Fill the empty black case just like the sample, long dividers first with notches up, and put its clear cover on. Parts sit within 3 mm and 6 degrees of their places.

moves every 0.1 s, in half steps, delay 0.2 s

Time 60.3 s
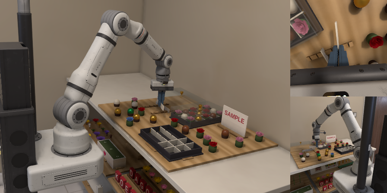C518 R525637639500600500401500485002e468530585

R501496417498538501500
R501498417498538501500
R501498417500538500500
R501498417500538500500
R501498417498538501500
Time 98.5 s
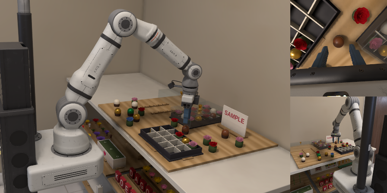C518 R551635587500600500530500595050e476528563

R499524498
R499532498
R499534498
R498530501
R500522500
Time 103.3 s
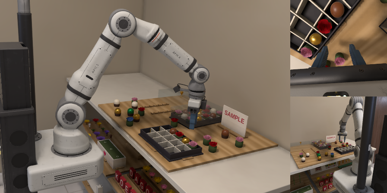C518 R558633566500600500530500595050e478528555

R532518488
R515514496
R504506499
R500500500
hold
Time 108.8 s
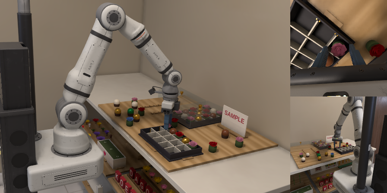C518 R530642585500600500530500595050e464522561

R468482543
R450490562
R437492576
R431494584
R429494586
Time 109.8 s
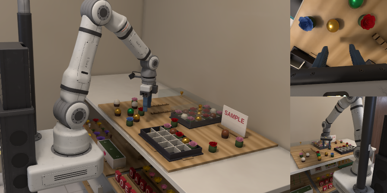C518 R504634617501600499530501595050e450519567

R429494586
R429494586
R430494588
R430494588502500501500
R433496585
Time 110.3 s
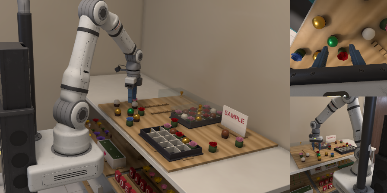C518 R488633638501600499530501595050e446520576

R436500581
R447508567
R464522544
R481522523
R494512508
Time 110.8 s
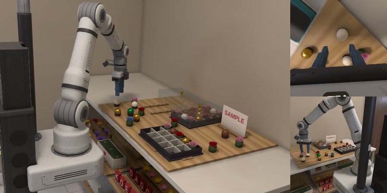C518 R469632662501600499530500595050e443524588

hold
hold
hold
R500512500
R502524499
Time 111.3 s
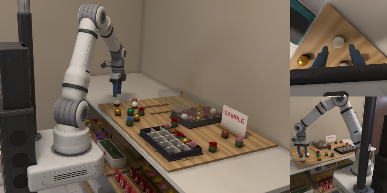C518 R466635665500600500530500595050e443526591

R502532499
R501532498
R499528498
R500522500
R500512500
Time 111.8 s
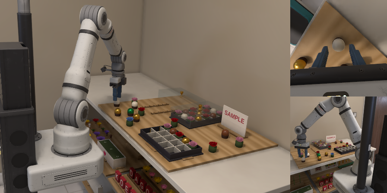C518 R467641665500600500530500595050e444527594

hold
hold
R500500500500500500479
hold
hold
hold
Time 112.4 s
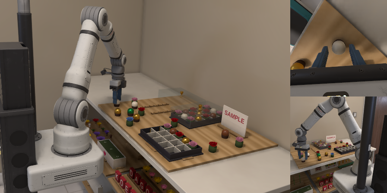C518 R467645665500600500530500595049e445528595

hold
hold
R500496500
R500480500500500500496
R501464498
R509458485
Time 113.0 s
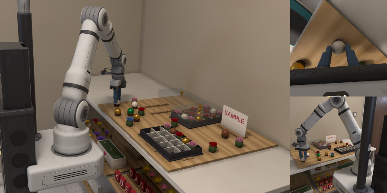C518 R467644665500600500530500595032e445528595

R517460471
R532466446
R545474424
R552482414
R553488410
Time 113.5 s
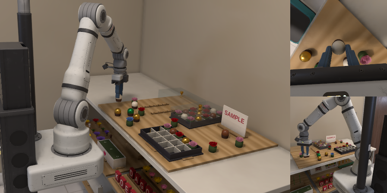C518 R471635658500600500530500595032e444524586

R555494407
R556496407
R556498407
R555498407
R555498407
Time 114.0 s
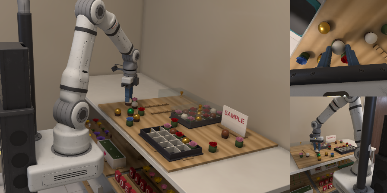C518 R485632634500600501530499595032e444519570

R556500407
R558500406
R556498407
R556498407
R556498407
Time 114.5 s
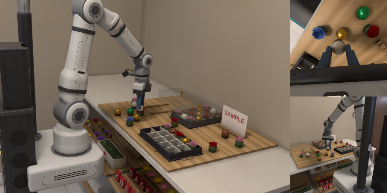C518 R499631609499600501530499595032e443517560

R556498407
R556498407
R556500407
R556500407
R558498404498500499500
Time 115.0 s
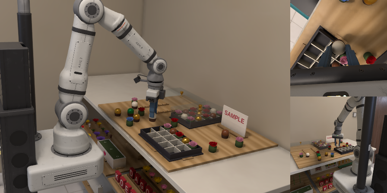C518 R514631584500600501530499595032e445517555

R558498404
R556500407
R556500407
R556498407
R555500409
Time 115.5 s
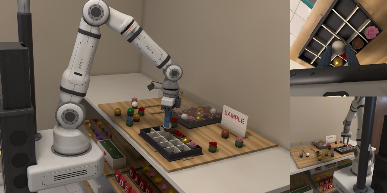C518 R529630559500600501530499595032e453518550

R545508424
R533516444
R519524470
R508532490
R501538498
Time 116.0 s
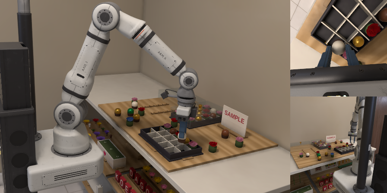C518 R541632538500600501530499595032e464521545

R502536499
R500532500
R498526501
R500514500
hold
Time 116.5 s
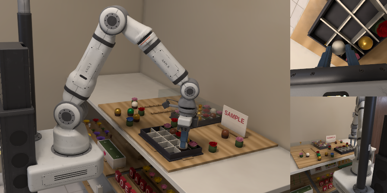C518 R542641536500600500530500595032e470524544

hold
R500500500
R500500500500500500518
hold
hold
hold
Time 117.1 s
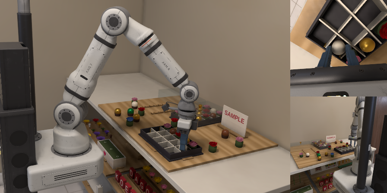C518 R542643536500600500530500595033e472524544

R500498500
R500484500
R502470501
R512466505
R527470509
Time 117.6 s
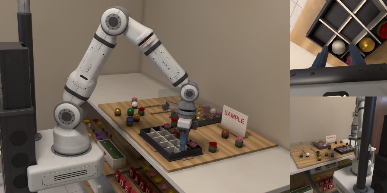C518 R542642536500600500530500595050e471524544

R550476516
R570482521
R584484528
R588484529
R584488528
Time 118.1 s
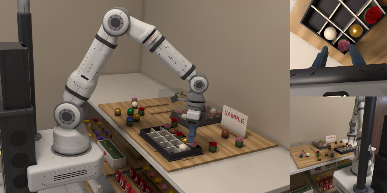C518 R552634539500600500530500595050e474526545

R574496524
R552508518
R530518511
R511514503
hold
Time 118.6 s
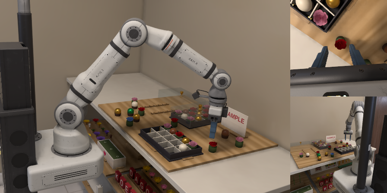C518 R572632546500600500531500595050e489535547

R500500500
hold
R500502500
R499512498
R499524498
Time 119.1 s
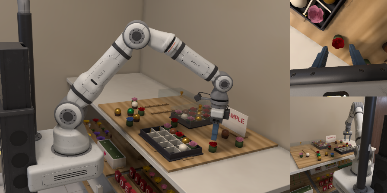C518 R575635547500600500530500595050e491536547

R500532500
R498534501
R498530501
R500522500
R500510500
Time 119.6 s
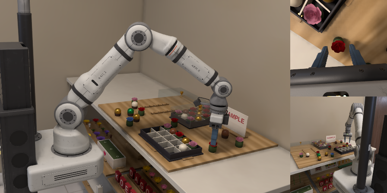C518 R574641547500600500530500595050e493538547

hold
R500500500
hold
R500500500500500500481
hold
hold
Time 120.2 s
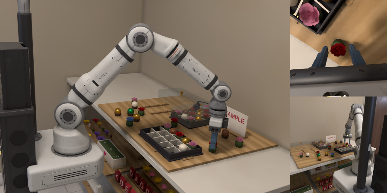C518 R574644547500600500530500595050e494539547

hold
hold
hold
R500496500
R500482500
R498466501
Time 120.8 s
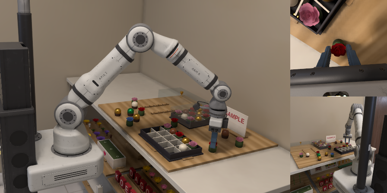C518 R574644547500600500530500595036e494539547

R485454500
R469448500
R446450499
R424460501
R407474501
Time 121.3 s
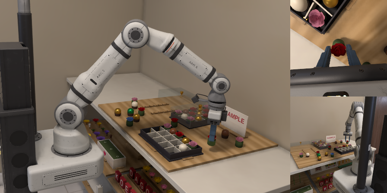C518 R571635547500600500530500595036e488534547

R401488501
R403498500
R409504501
R430512502
R454520499
